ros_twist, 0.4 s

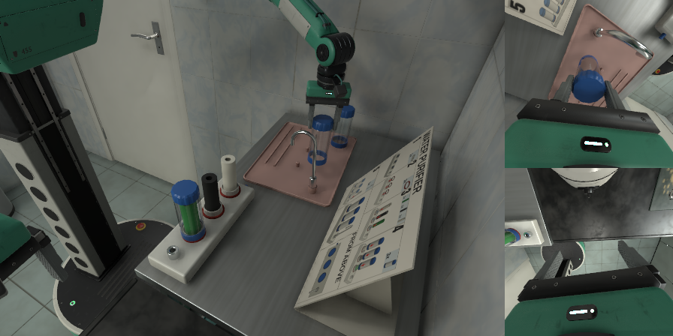R 466 -433 1065, 0 0 -100, 0 -100 0, 110. L 699 282 984, 0 0 -100, -97 -25 0, 58. Base. Camera 798 -483 1429, -30 72 -63, 93 38 -1

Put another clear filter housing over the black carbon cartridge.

right_twist: {linear: {x: -0.001, y: 0.000, z: 0.000}, angular: {x: 0.00, y: 0.00, z: 0.00}}
right_gripper: {position: 0.110}
left_twist: {linear: {x: -0.188, y: -0.065, z: 0.115}, angular: {x: 0.01, y: 0.00, z: 1.16}}
left_gripper: {position: 0.048}
cmd_vel: {linear: {x: 0.000, y: 0.000}, angular: {z: 0.000}}
